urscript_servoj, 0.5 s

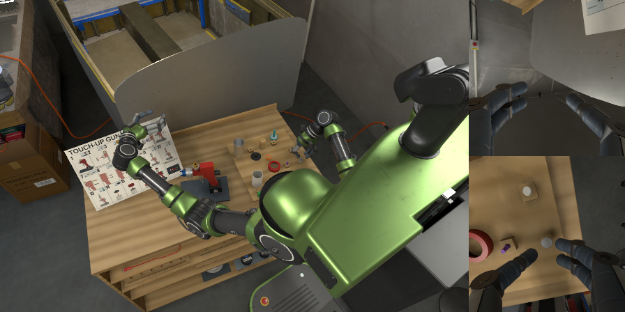R joints 16 3 105 41 -102 105, 486 -264 953, -1 0 -100, -35 -94 0, 23, tips 0 -21 145, 12 19 147, -12 19 146. L joints 23 38 70 67 -53 -154, 792 284 1249, 42 -90 -11, 91 42 -4, 51, tips 0 34 145, 12 -33 146, -12 -34 146. Torso joints 736. Base. Camera -84 457 2066, 52 -32 -79, -53 -85 -1
servoj([0.2831, 0.0566, 1.8334, 0.7165, -1.7717, 1.8354]) # right
rq_move(209) # right
set_thumb([0.000, -0.021, 0.145]) # right
set_index([0.012, 0.019, 0.147]) # right
set_middle([-0.012, 0.019, 0.146]) # right
servoj([0.4021, 0.6670, 1.2196, 1.1773, -0.9270, -2.6947]) # left
rq_move(153) # left
set_thumb([0.000, 0.034, 0.145]) # left
set_index([0.012, -0.033, 0.146]) # left
set_middle([-0.012, -0.034, 0.146]) # left
set_torso([0.736])
set_base([0.000, 0.000, 0.0000])

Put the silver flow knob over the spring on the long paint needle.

servoj([0.2773, 0.0461, 1.7755, 0.7010, -1.7129, 1.7892]) # right
set_thumb([0.000, -0.021, 0.146]) # right
set_index([0.012, -0.034, 0.146]) # left
set_middle([-0.012, -0.033, 0.146]) # left
set_base([0.000, 0.000, -0.0002])
